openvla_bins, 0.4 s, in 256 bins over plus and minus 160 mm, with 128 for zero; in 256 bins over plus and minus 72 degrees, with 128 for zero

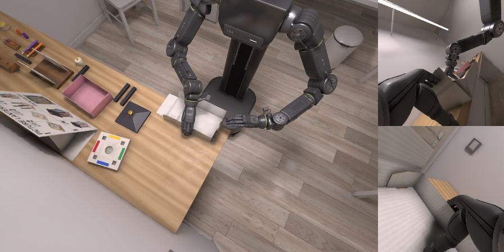R 11 3 983, -2 58 81, -16 80 -58, 81, tips 12 -10 102, 17 80 106, 3 90 106, -11 90 102, -24 87 86. L 216 -18 950, -72 24 65, 69 29 66, 81, tips 12 10 103, 18 -89 104, 4 -90 105, -11 -90 102, -23 -88 86. Base. Camera 1734, -2 -38 -93

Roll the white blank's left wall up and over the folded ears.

128 128 128 128 128 128 213 128 128 128 128 128 128 128 128 128 128 128 128 128 128 128 121 121 128 133 132 116 255 128 128 128 128 128 128 128 128 128 128 128 128 128 128 128 128 128 128
